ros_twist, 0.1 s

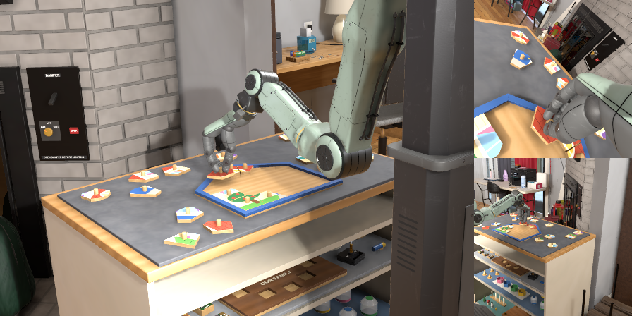R 626 56 61, 1 0 -100, 89 45 0, 3, tips 19 45 149, 31 67 150, 8 67 150, -13 49 76. Base. Camera -801 851 615, 82 -48 -31, -52 -85 -5

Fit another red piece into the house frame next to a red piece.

twist: {linear: {x: -0.007, y: 0.008, z: -0.024}, angular: {x: 0.01, y: 0.01, z: 0.03}}
gripper: {position: 0.000}
thumb: {thumb_x: 0.000, thumb_y: 0.000, thumb_z: 0.000}
index: {index_x: 0.000, index_y: 0.000, index_z: 0.000}
middle: {middle_x: 0.000, middle_y: 0.000, middle_z: 0.000}
ring: {ring_x: 0.000, ring_y: 0.000, ring_z: 0.000}
cmd_vel: {linear: {x: 0.000, y: 0.000}, angular: {z: 0.00}}
